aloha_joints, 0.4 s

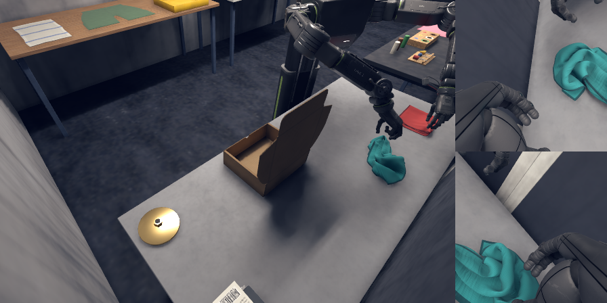R joints 98 24 -121 89 70 -32 46, 591 -36 143, 0 0 -100, 82 57 0, 36, tips 13 15 104, 20 64 105, 5 64 105, -9 34 56, -18 33 50. L joints 100 46 -124 92 87 -27 15, 590 194 142, 0 0 -100, -82 57 0, 36, tips 12 -15 104, 20 -64 106, 5 -64 105, -8 -34 56, -18 -33 50. Torso joints 762. Base. Camera 1104 -864 796, -66 22 -71, 31 95 1
[1.747, 0.804, -2.156, 1.604, 1.522, -0.476, 0.254, 0.45, 0.012, -0.015, 0.104, 0.020, -0.064, 0.106, 0.005, -0.064, 0.105, -0.008, -0.034, 0.056, -0.018, -0.033, 0.050, 1.712, 0.428, -2.103, 1.548, 1.218, -0.561, 0.797, 0.45, 0.013, 0.015, 0.104, 0.020, 0.064, 0.105, 0.005, 0.064, 0.105, -0.009, 0.034, 0.056, -0.018, 0.033, 0.050, 0.762, 0.000, 0.000, 0.000]

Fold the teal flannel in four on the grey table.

[1.647, 0.722, -2.077, 1.490, 1.686, -0.477, -0.014, 0.42, 0.012, -0.016, 0.104, 0.020, -0.063, 0.105, 0.005, -0.063, 0.105, -0.008, -0.034, 0.055, -0.018, -0.033, 0.050, 1.647, 0.347, -2.056, 1.594, 0.946, -0.769, 1.252, 0.37, 0.013, 0.018, 0.104, 0.020, 0.062, 0.105, 0.005, 0.062, 0.105, -0.009, 0.034, 0.056, -0.018, 0.033, 0.049, 0.762, 0.000, 0.000, 0.000]
